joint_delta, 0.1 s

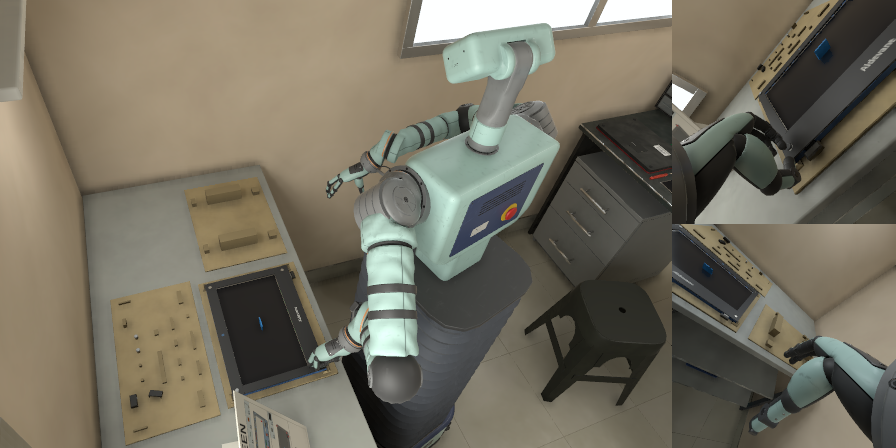R joints 50 32 -73 118 53 -73 59, 326 41 995, 2 3 -100, 53 84 3, 81, tips 13 -10 103, 18 89 104, 3 89 106. L joints -59 40 -31 127 -12 -88 151, -16 349 844, 0 0 -100, -26 -96 0, 6, tips 15 -26 91, 15 -52 92, 5 -36 62. Torso joints 401. Base. Camera -448 761 2005, 51 -45 -73, -59 -80 9

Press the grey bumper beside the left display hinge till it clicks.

R500500500500501499500500t500500500i500500500m501499501 L509498496486499505504501t500500500i500500500m500500500 B500500500
